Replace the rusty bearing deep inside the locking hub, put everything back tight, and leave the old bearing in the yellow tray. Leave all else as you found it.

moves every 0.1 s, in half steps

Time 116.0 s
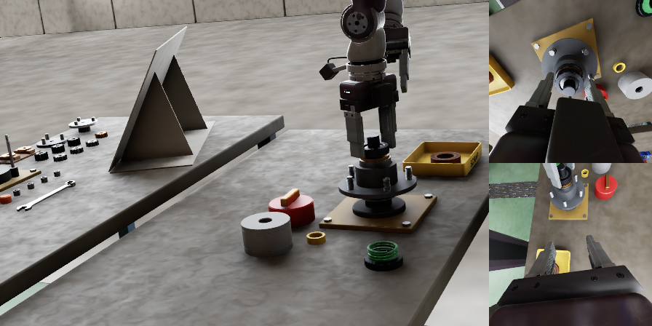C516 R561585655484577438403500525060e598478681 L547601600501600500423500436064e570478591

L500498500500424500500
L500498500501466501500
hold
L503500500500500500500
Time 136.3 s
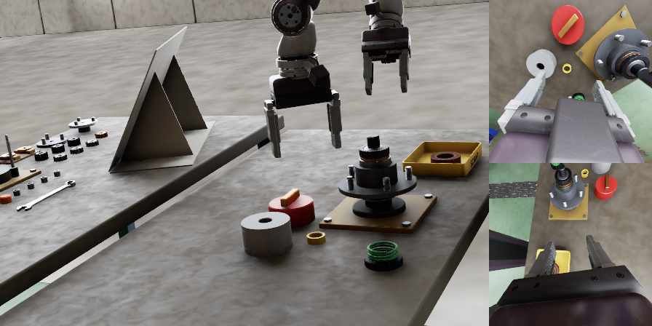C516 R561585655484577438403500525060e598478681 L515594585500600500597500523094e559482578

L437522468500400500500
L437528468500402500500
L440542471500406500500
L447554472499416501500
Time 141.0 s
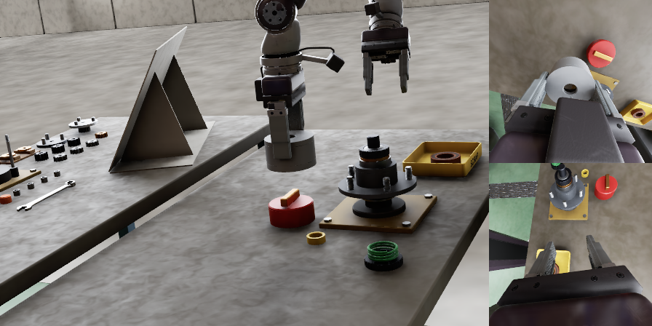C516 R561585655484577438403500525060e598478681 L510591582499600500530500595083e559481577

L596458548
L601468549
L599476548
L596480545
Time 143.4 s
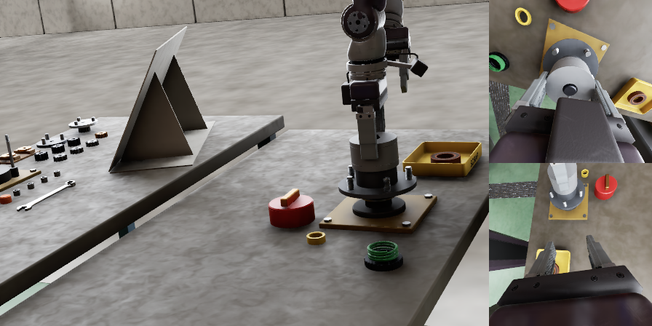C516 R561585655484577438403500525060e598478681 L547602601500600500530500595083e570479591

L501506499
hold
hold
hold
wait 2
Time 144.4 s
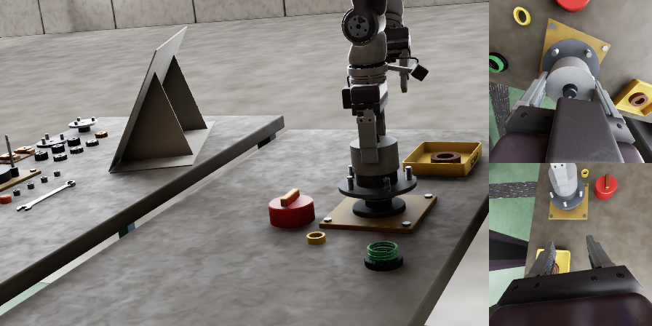C516 R562585655484577438403500525060e598478681 L547603601500600500530500595083e569480591

L500502497499500501511
hold
L500500497500500500500
hold
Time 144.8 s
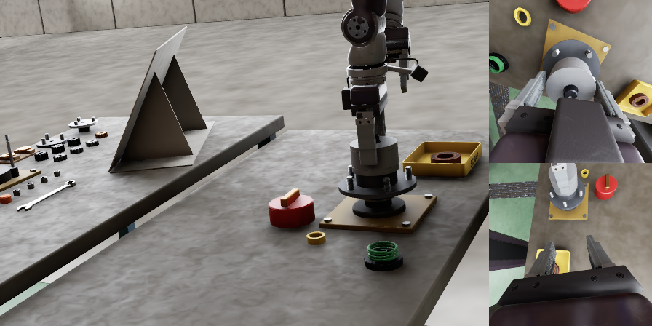C516 R561585655484577438403500525060e598478681 L547603600500600500530500595094e569480591

L503496500
L503480500
L501458499
L491436489
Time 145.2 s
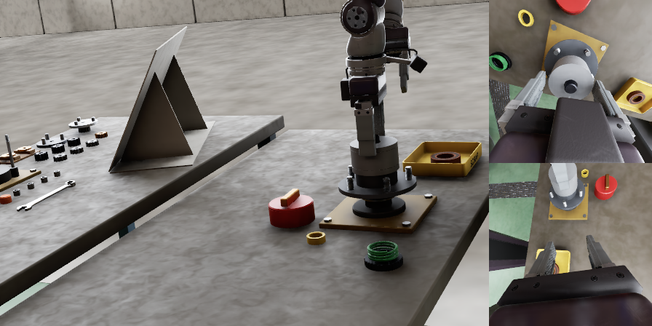C516 R561585655484577438403500525060e598478681 L547598600500600500530500595094e571477590

L477428477
L449452458
L428488439500500500460
L415514430499500499460
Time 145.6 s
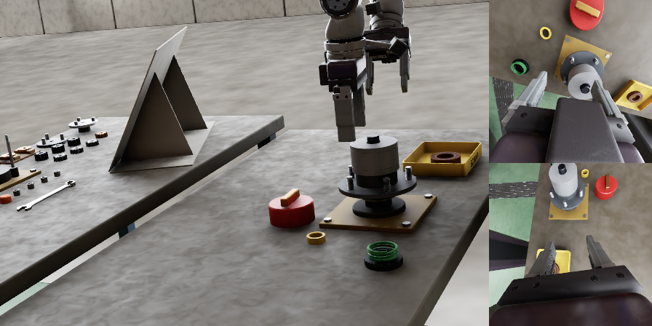C516 R562585655484577438403500525060e598478681 L538590593500600500530499595088e571472583

L413530429497500500460
L425552437499500501500
L437570444
L454588459
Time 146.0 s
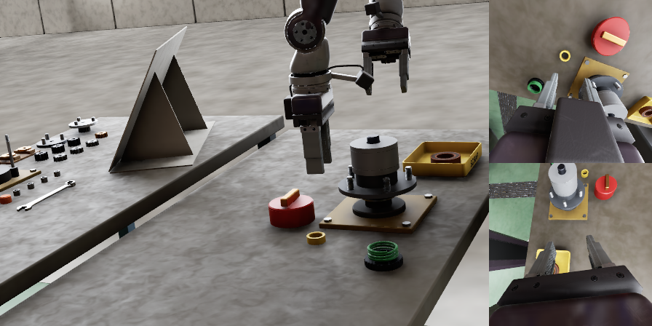C516 R561585655484577438403500525060e598478681 L520602579501600501530499595048e559484576

L469598472
L482596484
L492584491
L498562496
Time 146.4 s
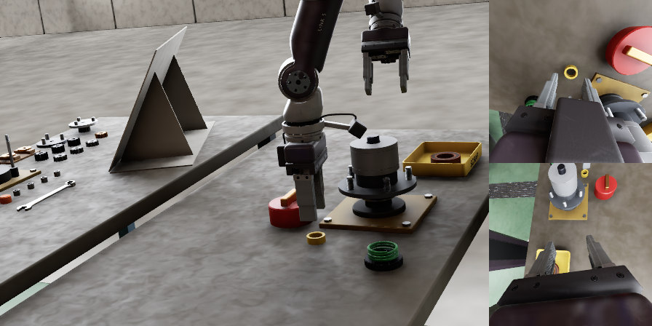C516 R561585655484577438403500525060e598478681 L516620576501600500530500595048e550500574

L501542499
L503520500
hold
hold
hold
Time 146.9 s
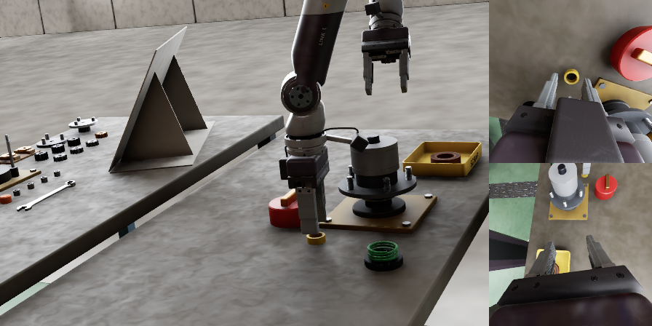C516 R561585655484577438403500525060e598478681 L517624576500600500530500595048e549505574

hold
hold
L501512501
L503526503
L503530503
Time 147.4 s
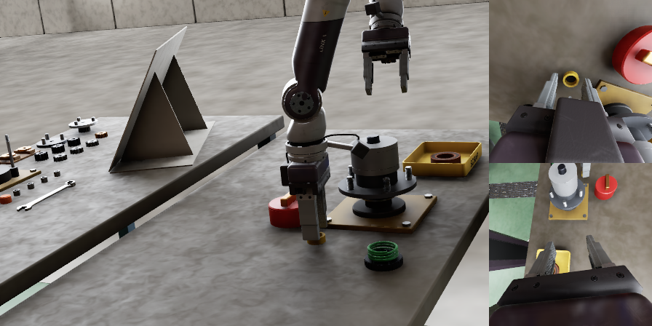C516 R561585655484577438403500525060e598478681 L517628576500600500530500595048e548507574

L501522501
L503512500
hold
hold
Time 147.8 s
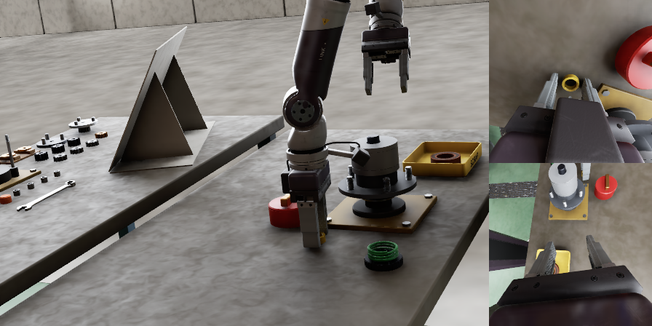C516 R561585655484577438403500525060e598478681 L517630576500600500530500595048e548510574

L503498500500500500472
hold
hold
hold
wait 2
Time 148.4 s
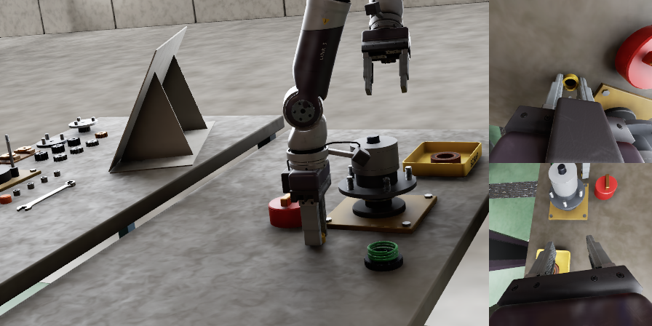C516 R561585655484577438403500525060e598478681 L517630576500600500530500595031e548510574

L500480500
L500458500
L504428501
L509408502
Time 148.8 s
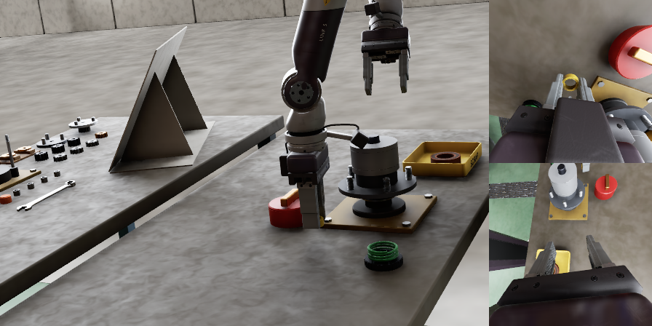C516 R561585655484577438403500525060e598478681 L517620576500600500530500595031e549503574

L513394509
L521392516
L533396526
L548404537
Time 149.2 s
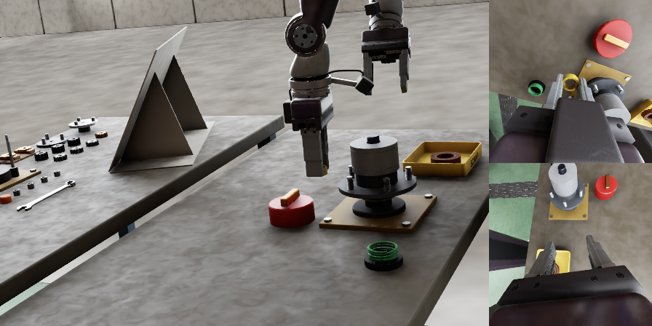C516 R561585655484577438403500525060e598478681 L522599580499600500530500595031e558485576

L564424549
L574444558
L580462563
L580476563
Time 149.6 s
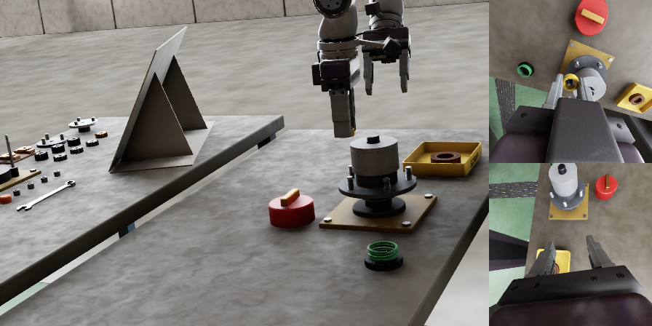C516 R562585655484577438403500525060e598478681 L537588592499600499530501595031e571472582

L573490556
L559500545
L540512530
L522518517
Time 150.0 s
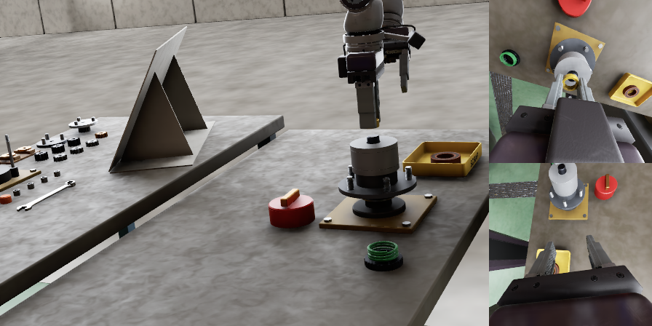C516 R562585655484577438403500525060e598478681 L547589600500600499530501595031e577470587

L510512506
L504504501
hold
hold
L503504500
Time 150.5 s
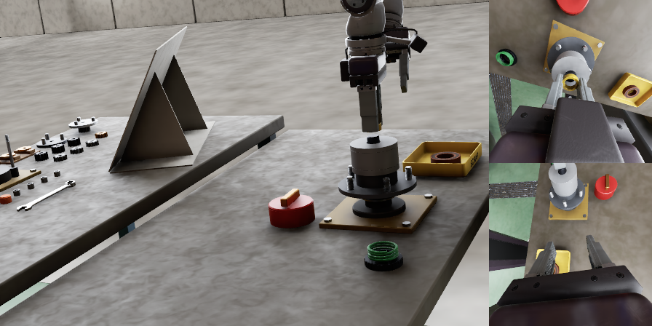C516 R562585655484577438403500525060e598478681 L547591600500600500530500595031e576471588

L503508500
L500512500
L500514500
L501516499
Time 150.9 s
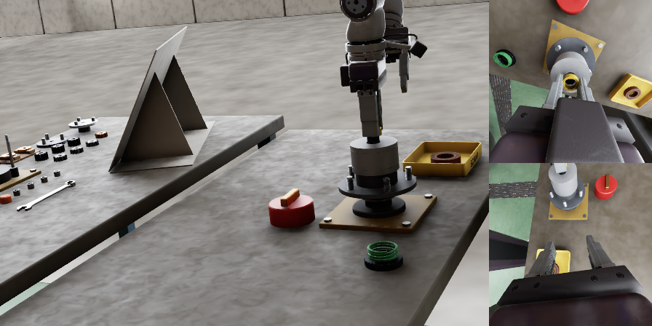C516 R562585655484577438403500525060e598478681 L547593601500600500530500595031e575473589

L503516500
L503516500
L501514499
L501516499
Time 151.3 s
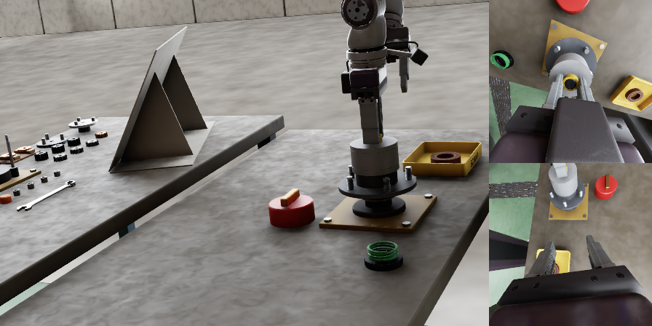C516 R562585655484577438403500525060e598478681 L547596601500600500530500595031e573474590

L503520500
hold
hold
L503508500
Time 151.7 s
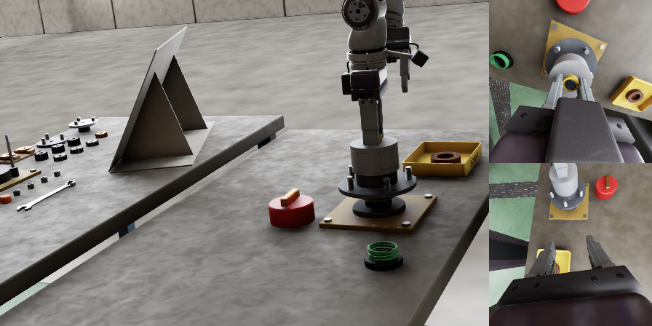C516 R562585655484577438403500525060e598479681 L547597601499600500530500595031e573475590

L503498500
L503496500
hold
hold
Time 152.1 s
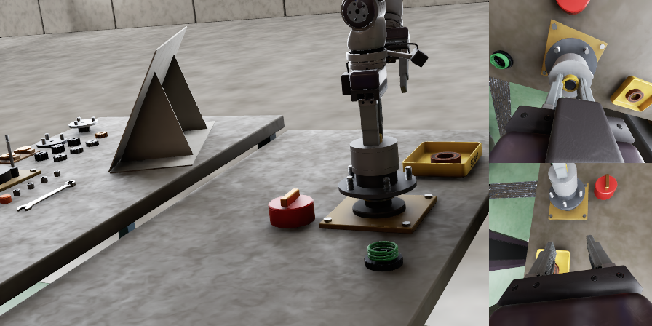C516 R561585655484577438403500525060e598478681 L547597601500600500530500595031e573475590

hold
L503496500500500500518
hold
hold
